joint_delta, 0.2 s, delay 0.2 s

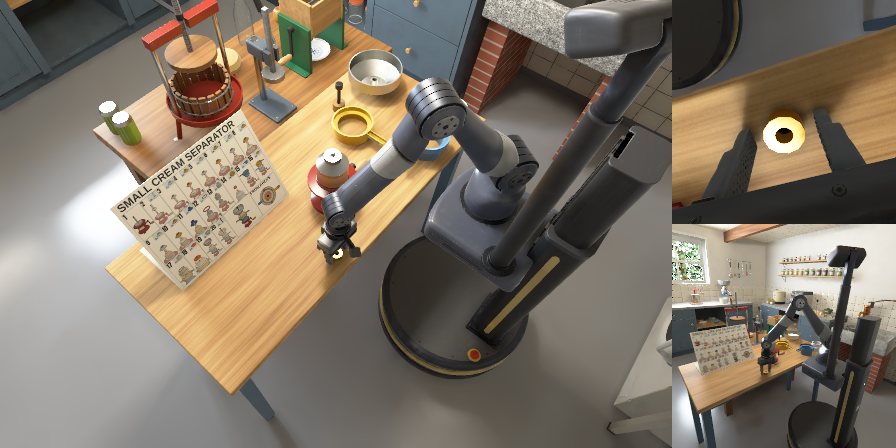R joints -57 50 90 1 40 58, 303 386 16, -1 1 -100, 1 100 1, 54. Torso joints 481. Base. Camera -66 838 1155, 33 -39 -86, -76 -65 1

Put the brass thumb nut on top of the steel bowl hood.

R499501500500500506467 B500500500
